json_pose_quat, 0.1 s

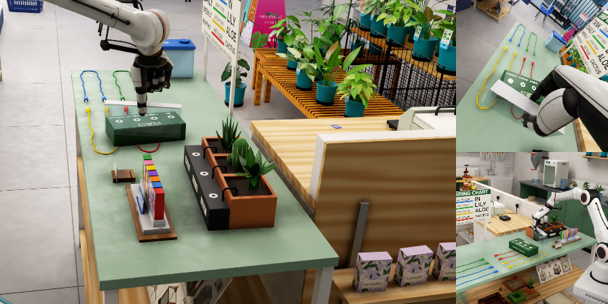R 655 -195 156, 0 1 -100, 53 85 0, 14, tips 22 42 176, 22 91 178, 10 63 90, -14 60 80, -31 59 72. Base. Camera -108 -1657 773, 54 73 -41, 82 -56 7
{"arm": {"position": [0.655, -0.195, 0.156], "rotation": [0.002, -0.274, -0.962, -0.002], "gripper": 0.014, "thumb": [0.022, 0.042, 0.176], "index": [0.022, 0.091, 0.178], "middle": [0.010, 0.063, 0.090], "ring": [-0.014, 0.060, 0.080], "little": [-0.031, 0.059, 0.072]}, "base": [0.000, 0.000, 0.000]}

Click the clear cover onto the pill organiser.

{"arm": {"position": [0.643, -0.224, 0.180], "rotation": [0.002, -0.346, -0.938, -0.002], "gripper": 0.000, "thumb": [0.024, 0.067, 0.168], "index": [0.026, 0.066, 0.170]}}
